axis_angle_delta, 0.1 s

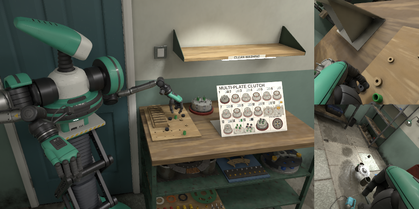R 485 -202 278, 13 2 -99, 97 21 13, 5, tips 15 32 125, 16 61 126, 7 43 74, -10 40 66, -21 39 59. L 120 619 64, -1 -1 -100, -74 -67 1, 16, tips 15 -25 124, 15 -69 125, 6 -44 74, -10 -41 66, -22 -39 60. Base. Camera 1076 -389 801, -67 59 -44, 66 75 0

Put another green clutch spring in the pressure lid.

right position: 0.0 0.0 0.0; gripper: 0.5; thumb: 0.0 0.0 0.0; index: 0.1 0.0 0.0; middle: 0.0 0.0 0.0; ring: 0.0 0.0 0.0; little: 0.0 0.0 0.0
left position: 0.0 0.0 -1.9; rotation: 0.17 0.99 0.00 0.5; gripper: 1.6; thumb: 0.0 -0.1 0.0; index: 0.0 0.0 0.0; middle: 0.0 0.0 -0.1; ring: 0.0 0.0 -0.1; little: 0.0 0.0 0.0
base: 0.0 0.0 0.0
